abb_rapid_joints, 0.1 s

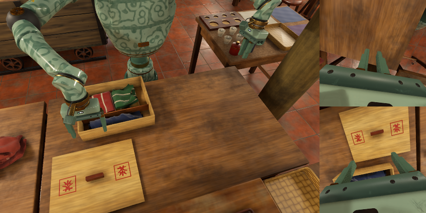R joints 89 41 -95 73 104 -84 59, 601 -304 227, 23 -2 -97, -1 -100 2, 95. L joints 51 74 -40 109 121 -110 -26, 426 395 292, 14 -15 -98, -99 -1 -14, 20. Torso joints 418. Base. Camera 983 -174 813, -57 19 -80, 28 96 3
T_ROB_R: MoveAbsJ [88.9,41.3,-94.9,73.2,104.3,-83.8,58.7], vmax, fine, tool0;
T_ROB_R: g_MoveTo 94.8;
T_ROB_L: MoveAbsJ [50.8,74.2,-39.8,108.6,121.3,-109.5,-25.9], vmax, fine, tool0;
T_ROB_L: g_MoveTo 19.9;
Set_torso [417.5];
Set_base [0.0,0.0,0.0];

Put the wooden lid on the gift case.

T_ROB_R: MoveAbsJ [88.0,37.8,-91.9,60.2,105.3,-82.3,48.7], vmax, fine, tool0;
T_ROB_R: g_MoveTo 97.8;
Set_base [0.1,0.1,0.0];
